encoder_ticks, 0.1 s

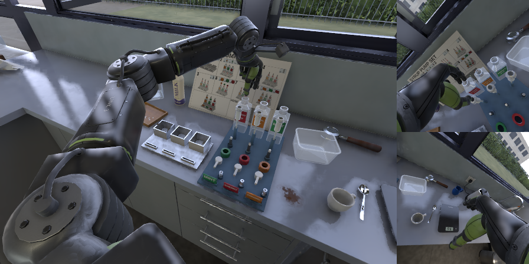R joints 98 23 -61 80 -120 100 -133, 585 -108 372, 0 0 -100, 100 0 0, 96, tips 15 -12 123, 21 106 124, 4 106 125, -13 107 122, -28 104 102. L joints 95 54 -83 73 68 -72 36, 626 403 245, -1 0 -100, -96 -27 1, 40, tips 15 -19 124, 24 -75 125, 6 -75 125, -10 -40 65, -21 -39 59. Torso joints 451. Base. Head 48 41. Camera 81 65 578, 50 56 -66, 74 -67 0
3160,2307,1356,2958,685,3188,540,96,15,-12,123,21,106,124,4,106,125,-13,107,122,-28,104,102,3135,2661,1108,2879,2826,1229,2461,40,15,-19,124,24,-75,125,6,-75,125,-10,-40,65,-21,-39,59,451,0,0,2048,2595,2512

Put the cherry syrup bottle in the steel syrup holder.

3160,2308,1356,2958,685,3189,540,96,15,-12,123,21,106,124,4,106,125,-13,107,122,-28,104,102,3102,2608,1108,2742,2816,1285,2422,41,15,-19,124,24,-75,125,7,-75,125,-10,-40,66,-21,-39,60,451,0,0,2048,2595,2512
